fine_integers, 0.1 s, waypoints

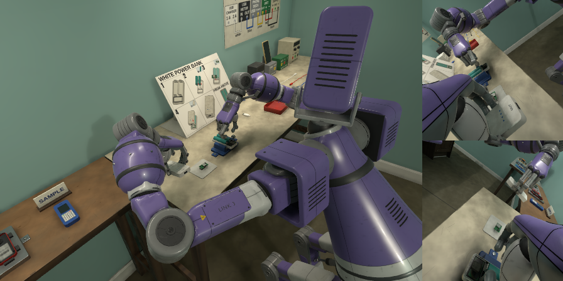R 467 62 72, 0 0 -100, -21 98 0, 20, tips 17 22 106, 17 71 108, 6 43 74, -10 41 66. L 400 347 112, 0 0 -100, -21 98 0, 41, tips 16 -18 124, 25 -74 125, 6 -74 125, -10 -43 56. Base. Camera -180 597 635, 68 -47 -57, -60 -80 -7
46694,6155,7200,3377,-31226,35,1987,1658,2237,10636,1665,7130,10798,601,4319,7434,-1007,4061,6570,40024,34671,11184,-3346,31200,19,4129,1563,-1816,12422,2463,-7441,12516,632,-7448,12526,-1008,-4267,5594,0,0,0

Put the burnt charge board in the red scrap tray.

45594,5922,3921,3235,-31243,51,1065,1758,2737,10636,1774,6281,10804,599,4411,7417,-1005,4060,6579,40055,34661,11228,-3349,31204,39,2637,2063,-6212,10633,2167,-5060,11822,538,-5165,11609,-1006,-4271,5587,44,13,7
